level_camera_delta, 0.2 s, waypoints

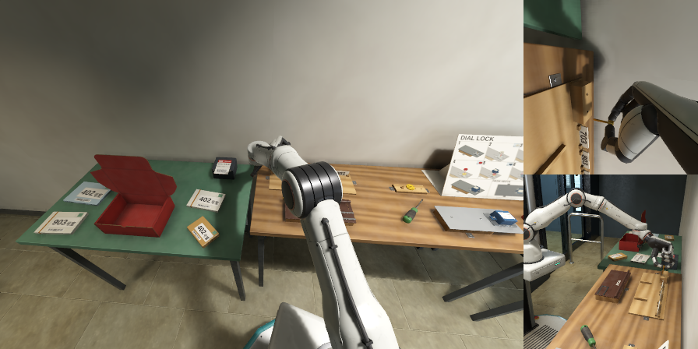R 148 649 785, 79 59 17, -23 4 97, 0, tips 24 49 154, 26 78 157, 9 63 90, -14 59 81, -31 59 74. Base. Camera 741, 0 69 72, 100 0 0

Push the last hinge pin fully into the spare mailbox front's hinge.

R533495477481518509500t501508497i502492496m500501500r499501499l500500499
